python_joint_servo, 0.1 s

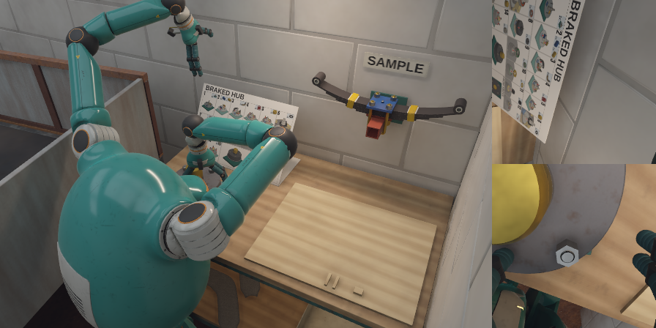R joints 106 16 -79 103 -86 85 -32, 287 108 119, 5 -4 -100, 78 -63 6, 110, tips 0 -65 145, 12 63 147, -12 63 147. L joints 149 80 -118 88 -72 79 57, 517 355 439, 48 10 -87, 76 44 47, 126, tips 0 86 138, 12 -85 140, -12 -86 139. Torso joints 485. Base. Camera -316 -777 1010, 53 60 -61, 73 -68 -4
right.servo_j([1.845, 0.273, -1.378, 1.801, -1.507, 1.488, -0.564])
right.gripper.move(0.110)
right.move_thumb(0.000, -0.065, 0.145)
right.move_index(0.012, 0.063, 0.147)
right.move_middle(-0.012, 0.063, 0.147)
left.servo_j([2.600, 1.403, -2.062, 1.542, -1.257, 1.387, 0.998])
left.gripper.move(0.126)
left.move_thumb(0.000, 0.086, 0.138)
left.move_index(0.012, -0.085, 0.140)
left.move_middle(-0.012, -0.086, 0.139)
torso.move(0.485)
base.move(0.000, 0.000, 0.000)

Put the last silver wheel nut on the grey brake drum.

right.servo_j([1.827, 0.307, -1.375, 1.808, -1.502, 1.481, -0.593])
right.gripper.move(0.108)
right.move_thumb(0.000, -0.063, 0.146)
right.move_middle(-0.012, 0.062, 0.146)
left.move_thumb(0.000, 0.087, 0.139)
left.move_index(0.012, -0.084, 0.140)
left.move_middle(-0.012, -0.086, 0.140)
